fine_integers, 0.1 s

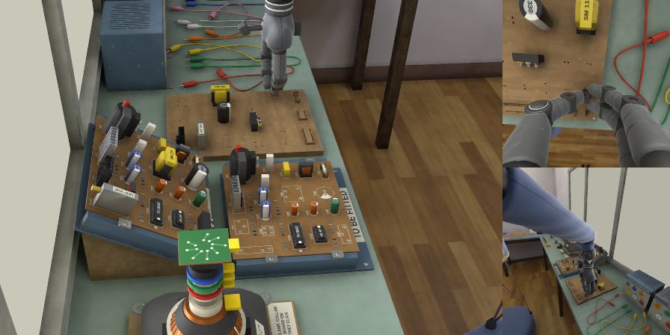R 751 -295 813, 0 0 -100, 27 -96 0, 6, tips 0 -15 177, 15 13 178, -15 13 178. Base. Camera 623 946 1591, 11 -76 -64, -99 -16 3
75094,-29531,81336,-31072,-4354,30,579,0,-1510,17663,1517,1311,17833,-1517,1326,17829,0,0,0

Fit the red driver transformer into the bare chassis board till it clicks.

74988,-28974,85083,-31271,-3036,56,0,0,-754,17386,1517,722,17635,-1517,744,17640,0,-2,-3
